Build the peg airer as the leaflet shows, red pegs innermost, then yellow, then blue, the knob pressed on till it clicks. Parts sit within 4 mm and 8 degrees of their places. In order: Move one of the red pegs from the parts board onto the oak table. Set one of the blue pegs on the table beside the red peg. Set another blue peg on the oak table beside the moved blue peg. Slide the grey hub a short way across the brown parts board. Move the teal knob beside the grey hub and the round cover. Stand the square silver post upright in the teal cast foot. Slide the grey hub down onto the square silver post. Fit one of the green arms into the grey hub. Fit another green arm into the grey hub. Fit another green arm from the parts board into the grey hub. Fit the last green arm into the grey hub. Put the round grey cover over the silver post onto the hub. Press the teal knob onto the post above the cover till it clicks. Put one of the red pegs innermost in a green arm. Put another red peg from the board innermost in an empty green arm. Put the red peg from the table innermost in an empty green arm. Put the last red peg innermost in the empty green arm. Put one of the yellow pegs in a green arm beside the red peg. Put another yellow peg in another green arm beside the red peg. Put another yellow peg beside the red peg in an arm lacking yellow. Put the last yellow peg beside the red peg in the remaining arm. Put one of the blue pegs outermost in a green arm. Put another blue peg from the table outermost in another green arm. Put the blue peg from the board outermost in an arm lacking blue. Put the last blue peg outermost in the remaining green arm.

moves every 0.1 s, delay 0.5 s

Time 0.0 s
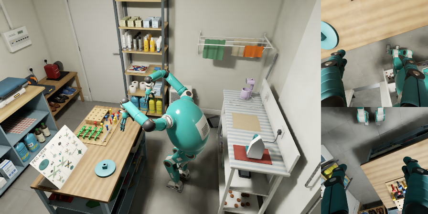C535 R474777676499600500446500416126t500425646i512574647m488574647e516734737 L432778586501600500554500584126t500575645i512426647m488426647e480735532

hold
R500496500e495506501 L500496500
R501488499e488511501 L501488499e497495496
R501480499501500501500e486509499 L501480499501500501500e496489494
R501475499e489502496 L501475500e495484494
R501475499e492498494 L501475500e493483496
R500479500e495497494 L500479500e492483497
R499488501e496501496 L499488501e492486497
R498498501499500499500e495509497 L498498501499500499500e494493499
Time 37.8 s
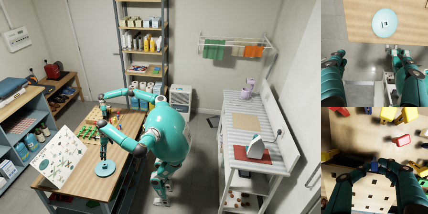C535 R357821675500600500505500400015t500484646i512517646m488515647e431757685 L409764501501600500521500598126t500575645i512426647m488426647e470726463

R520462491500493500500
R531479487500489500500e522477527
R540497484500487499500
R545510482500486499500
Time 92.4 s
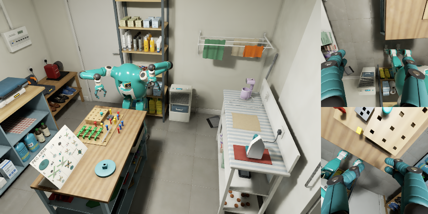C535 R342788719500600500408500461046t500468645i512531646m488532647e289749767 L483764713500600501405500531126t500575645i512426647m488426647e527726768

B492541474
B492541474
B492541474
B492541474
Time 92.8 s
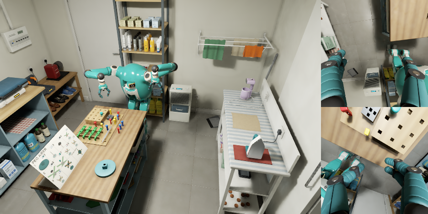C535 R351788721500600499405500467046t500468645i512531646m488532647e301749773 L491764705501600501408500538126t500575645i512426647m488426647e539726758

B492541474
B491541473
B491541473
B492542473
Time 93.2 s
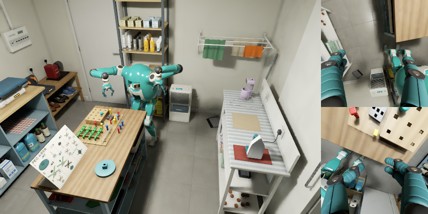C535 R362788723500600500403500475046t500468645i512531646m488532647e315749779 L499764697500600501411500545126t500575645i512426647m488426647e551726745

B492542474
B492541474
B492540474
B492540475
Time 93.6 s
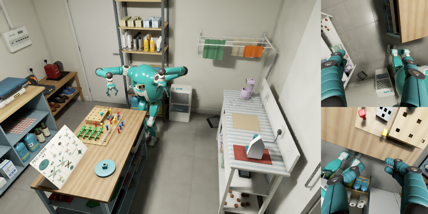C535 R372788725500600500402500482046t500468645i512531646m488532647e330749784 L507764687501600500415500552126t500575645i512426647m488426647e563726732

B492540475
B492539475
B492538475
B493537476
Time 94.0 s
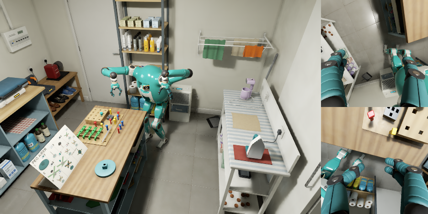C535 R383788725500600500400500490046t500468645i512531646m488532647e346749788 L514764677501600500419500559126t500575645i512426647m488426647e573726717

B493537477
B493536477
B493535478
B493534479
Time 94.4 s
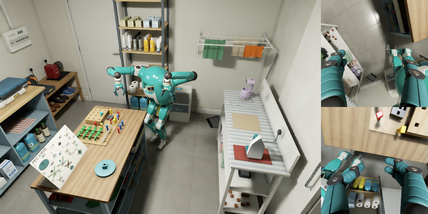C535 R393788725500600500400500498046t500468645i512531646m488532647e361749791 L521764667501600500424500565126t500575645i512426647m488426647e582726703

B493532479
B494531480
B494530481
B494528482
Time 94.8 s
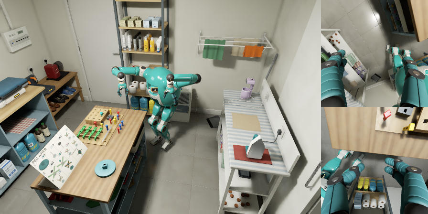C535 R402788724500600500400500505046t500468645i512531646m488532647e375749792 L525764657501600500429500570126t500575645i512426647m488426647e589726688

B494527483
B495525484
B495524485
B495522485
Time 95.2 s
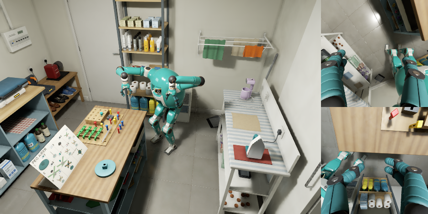C535 R411788723500600500401500511046t500468645i512531646m488532647e388749792 L529764649501600500433500574126t500575645i512426647m488426647e595726675

B496521486
B496519488
B496517490
B497515490
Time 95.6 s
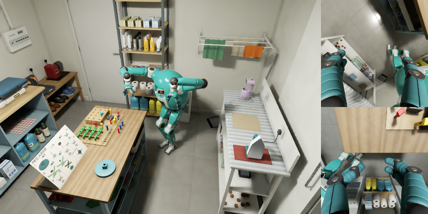C535 R417788722500600500401500516046t500468645i512531646m488532647e398749792 L532764641501600500437500578126t500575645i512426647m488426647e599726664

B497513491
B497512493
B498510494
B499508495
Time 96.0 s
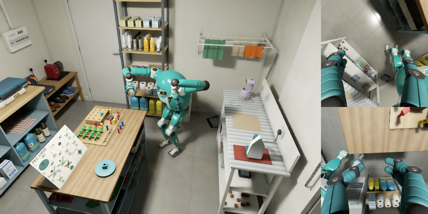C535 R423788720500600500402500521046t500468645i512531646m488532647e406749791 L534764635501600500440500580126t500575645i512426647m488426647e602726655

B499506496
B499504497
hold
B500501500
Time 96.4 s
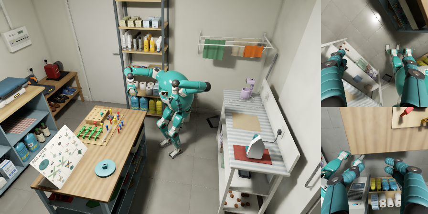C535 R426788719500600500403500523046t500468645i512531646m488532647e412749790 L535764631501600500442500582126t500575645i512426647m488426647e604726650

B502503500
B505505500
B508508500
B511510500
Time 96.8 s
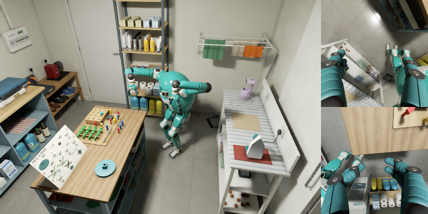C535 R427788719500600500403500524046t500468645i512531646m488532647e414749790 L535764629501600500443500582126t500575645i512426647m488426647e604726647

B514513500
B516515501
B518518501
B521520500
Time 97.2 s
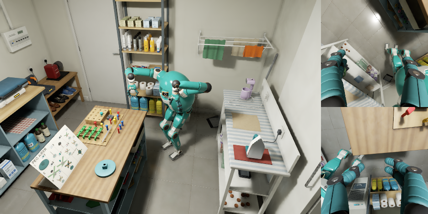C535 R427788718500600500403500524046t500468645i512531646m488532647e414749789 L535764628501600500444500583126t500575645i512426647m488426647e604726645

B523522500
B525524501
B528526501
B530528501
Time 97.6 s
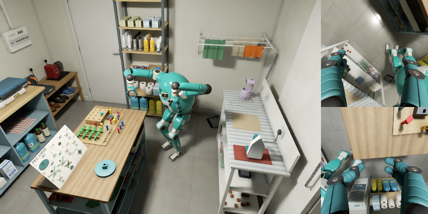C535 R426788710500600500403500524046t500468645i512531646m488532647e412749781 L533764620501600500443500582126t500575645i512426647m488426647e603726638

B532530500
B533532500
B535534501
B536535501
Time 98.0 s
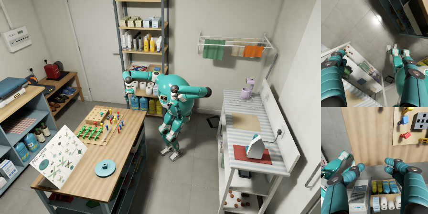C535 R423788696500600500403500524046t500468645i512531646m488532647e409749768 L531764607501600500443500582126t500575645i512426647m488426647e600726625

B538536501
B539537501
B540538501
B541539501
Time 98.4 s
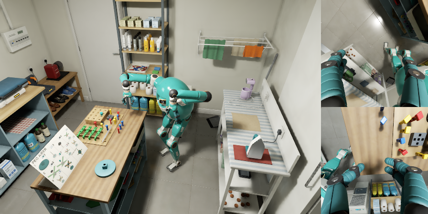C535 R419788678500600500403500524046t500468645i512531646m488532647e405749749 L527764589501600500443500582126t500575645i512426647m488426647e596726607

B541540501
B542541501
B543541501
B543540501
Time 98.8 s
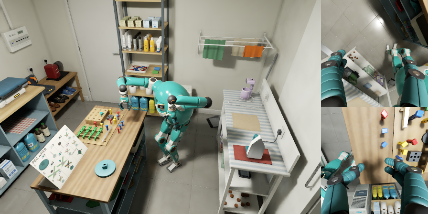C535 R415788656500600500403500524046t500468645i512531646m488532647e401749727 L523764567501600500443500582126t500575645i512426647m488426647e592726585

B543540501
B542540501
B542540501
B541539501
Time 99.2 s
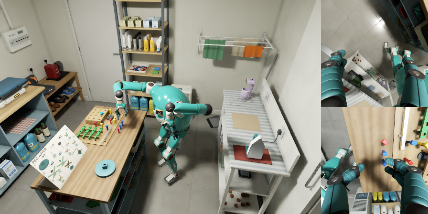C535 R410788631500600500403500523046t500468645i512531646m488532647e396749702 L519764542501600500443500582126t500575645i512426647m488426647e588726561

B540538501
B540538500
B539537500
B537536501
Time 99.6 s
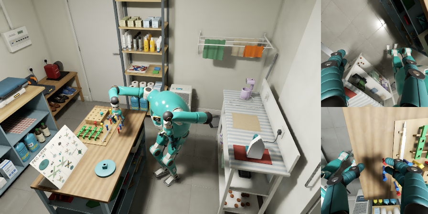C535 R405788606500600500403500523046t500468645i512531646m488532647e391749677 L514764517501600500442500582126t500575645i512426647m488426647e583726536

B536534501
B534533501
B533531501
B531529501
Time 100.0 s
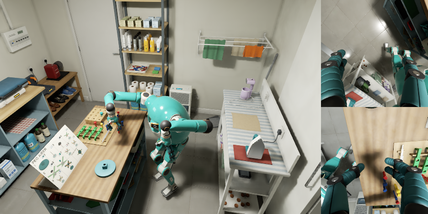C535 R401788582500600500403500523046t500468645i512531646m488532647e386749653 L510764494501600500442500582126t500575645i512426647m488426647e578726513

B529528500
B526526500
B524523501
B522521501
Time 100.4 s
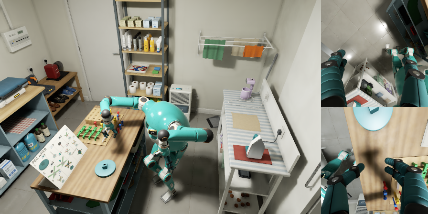C535 R397788560500600500403500523046t500468645i512531646m488532647e382749631 L506764472501600500442500582126t500575645i512426647m488426647e575726491

B520519500
B518517500
B515514501
B512512501
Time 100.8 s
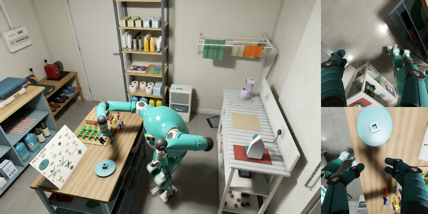C535 R393789543500600500403500523046t500468645i512531646m488532647e379749614 L503764455501600500442500581126t500575645i512426647m488426647e572726474

B509509500
B507506500
B505504500
hold
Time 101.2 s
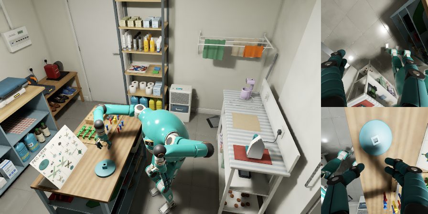C535 R391788531500600500403500522046t500468645i512531646m488532647e376749602 L501764443501600500442500581126t500575645i512426647m488426647e569726463

hold
hold
R496507521503500499500t500504500i500496500m500495500e499494519
R490515540506500499500e498495535
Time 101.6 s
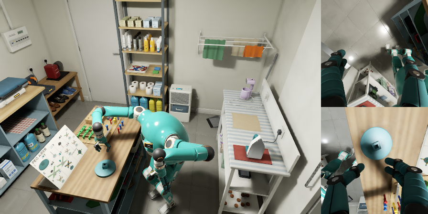C535 R390788525500600500403500522046t500468645i512531646m488532647e375749596 L500764437501600500442500581126t500575645i512426647m488426647e568726457

R488517549508500498500i500496500m500495500e498501540
R489517550508500498500t500504500i500496500m500495500e500503538
R489518548508500498500t500504500i500496500m500496500
R489517548508500498500i500496500
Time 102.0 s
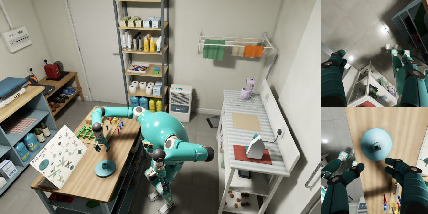C535 R390788524500600500402500522046t500468645i512531646m488532647e375749595 L500764437501600500442500581126t500575645i512426647m488426647e568726456

R489518549509499498500t500504499m500496499
R489517549508499498500t500501500m500499500
R488518549508500498500t500504499i500498499m500497499
R489517548508500498500t500498501i500501501m500501501
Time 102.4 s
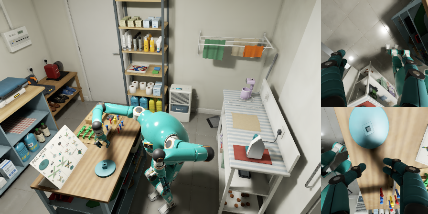C535 R386795543502600510402500522037t500472645i512527646m488526646e375748611 L500764437501600500442500581126t500575645i512426647m488426647e568726456

R489517548508500499500t500503500i500497500m500497500
R489517548508500499500t500498501i500500501m500501501
R489518549508500498500m500501500
R489518548508500498500
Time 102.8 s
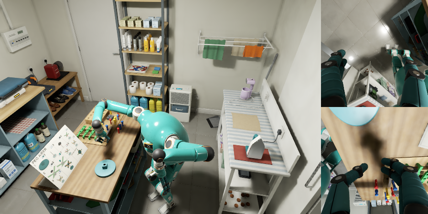C535 R381803565505598521402500521029t500476645i512523646m488522646e377750627 L500764437501600500442500581126t500575645i512426647m488426647e568726456

R489518548508500499500t500499500
R489517548508499499500
R489516546508499499500
R491514541507500499500
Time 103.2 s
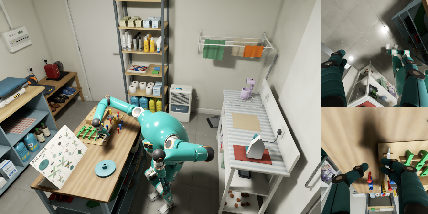C535 R377810586507594532402500522027t500478645i512522646m488521646e382751641 L500764437501600500442500581126t500575645i512426647m488426647e568726456

R495509525504500499500
hold
hold
hold
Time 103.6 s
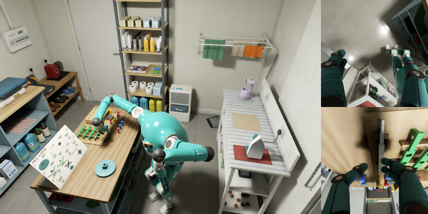C535 R372818607509590543402500521030t500476645i512523647m488523647e389750651 L500764437501600500442500581126t500575645i512426647m488426647e568726456

hold
hold
hold
R500510499
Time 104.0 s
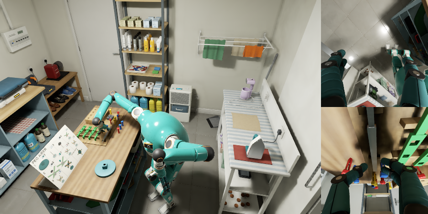C535 R370822619511587549402500521030t500476645i512523647m488523647e392749655 L500764437501600500442500581126t500575645i512426647m488426647e568726456

R500520498
R500521499e495505495
R500516499e496502495
R500512499
R500510500
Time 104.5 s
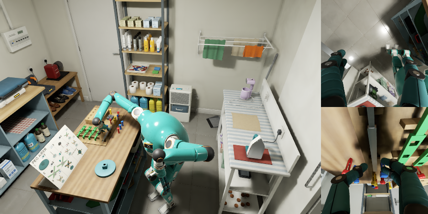C535 R370822618510587549402500521030t500476645i512523647m488523647e392749655 L500764437501600500442500581126t500575645i512426647m488426647e568726456

hold
R500502500
hold
hold
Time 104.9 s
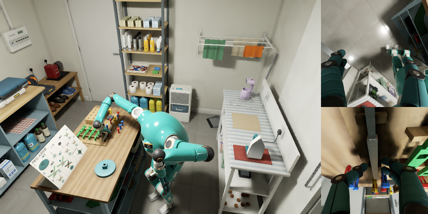C535 R370831618511587549402500521030t500476645i512523647m488523647e390751653 L500764437501600500442500581126t500575645i512426647m488426647e568726456

hold
Rt500508500i500491500m500492500
Rt500511500i500489500m500489500
Rt500504500i500498500m500498500
Rt500507498i500494498m500494498
Rt500513494i500488495m500489496
Rt500521490i500481493m500482493
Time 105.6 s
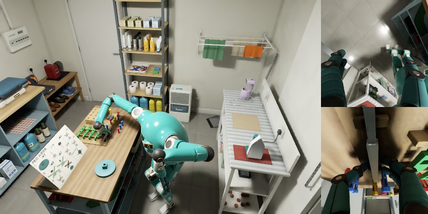C535 R370833618511587549402500521030t500476645i512523647m488523647e389752653 L500764437501600500442500581126t500575645i512426647m488426647e568726456

Rt500521490i500482493m500482493
Rt500521490
R500488500m500484494
R500466500t500520490i500484493
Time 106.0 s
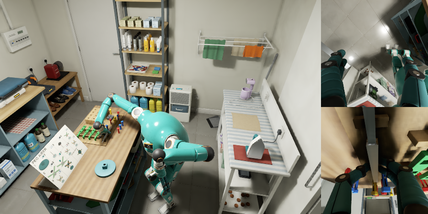C535 R370833618511587549402500521016t500483645i512516647m488516646e389752653 L500764437501600500442500581126t500575645i512426647m488426647e568726456

R500451497499499500500t500519491m500485494
R501448493497499500500
R503456482492499500500t500518492i500485494
R506467468485498500500
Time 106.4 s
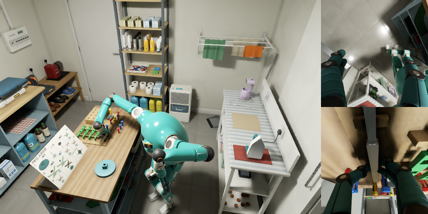C535 R370833618511587549402500521010t500486644i512513646m488513646e389752653 L500764437501600500442500581126t500575645i512426647m488426647e568726456

R508479457480497500500
R509486453477497501500t500517492i500486494m500486494
R509490451475496501500
R509492451475496500500
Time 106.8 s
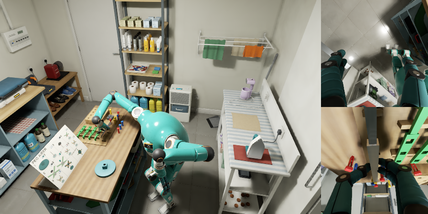C535 R370815616510588547402500520010t500486644i512513646m488513646e393746656 L500764437501600500442500581126t500575645i512426647m488426647e568726456

R509493450475496500500m500487494
R509493450475497501500
R509493450474497501500
R509493450474496500500
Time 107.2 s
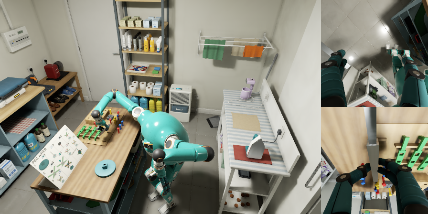C535 R373804599507597521401504515010t500486644i512513646m488513646e395743656 L500764437501600500442500581126t500575645i512426647m488426647e568726456

R509494450475496500500
R509494450475497501500
R509494450474497501500
R508494450474496501500e492505492
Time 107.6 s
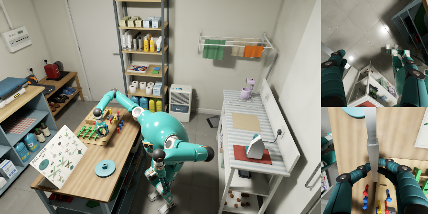C535 R377801577505599486400506507010t500486644i512513646m488513646e395743657 L500764437501600500442500581126t500575645i512426647m488426647e568726456

R509495450475496500500e488508488
R509494450475497500500e486510485
R508501455477497501500
R506511463481497501500
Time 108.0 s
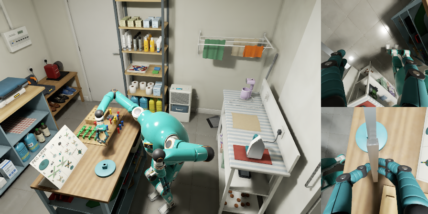C535 R381797555506587452400506499010t500486644i512513646m488513646e394744656 L500764437501600500442500581126t500575645i512426647m488426647e568726456

R504515476487498500500
R502509489
hold
hold
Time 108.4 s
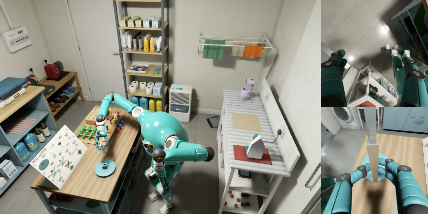C535 R384794533508565424400504492010t500486644i512513646m488513646e389747651 L500764437501600500442500581126t500575645i512426647m488426647e568726456

hold
hold
hold
hold
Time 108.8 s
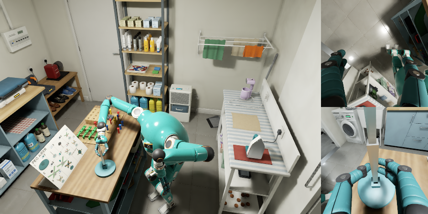C535 R386797521511549413401501488010t500486644i512513646m488513646e384754645 L500764437501600500442500581126t500575645i512426647m488426647e568726456

R500502501500502501500
R500504502500503502500
R501504502499503501500
R500505501
R500506500
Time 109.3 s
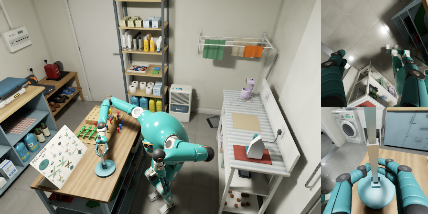C535 R386797521510549413401501488010t500486644i512513646m488513646e384754645 L500764437501600500442500581126t500575645i512426647m488426647e568726456

R500506500
R500505500
hold
hold
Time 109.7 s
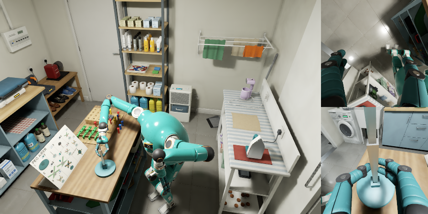C535 R386799522506548413400499492010t500486644i512513646m488513646e384753645 L500764437501600500442500581126t500575645i512426647m488426647e568726456

R500500500
hold
hold
hold
